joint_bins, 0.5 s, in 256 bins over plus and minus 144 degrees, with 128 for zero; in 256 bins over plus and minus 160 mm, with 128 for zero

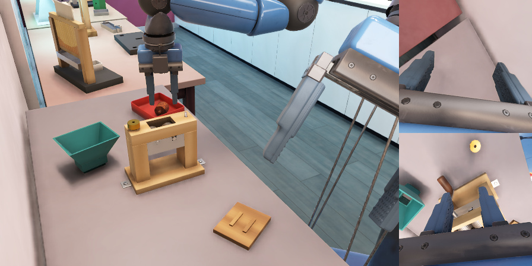R joints -1 18 86 0 -104 -81, 542 -207 157, 0 0 -100, -99 14 0, 42. L joints 17 -2 135 0 -98 -137, 473 339 321, 56 18 -81, 75 -53 40, 94. Torso joints 830. Base. Camera 631 536 504, -20 -84 -51, -97 24 -1

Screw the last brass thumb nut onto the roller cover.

133 123 124 128 137 105 114 128 128 128 128 128 128 255 128 128 128 128
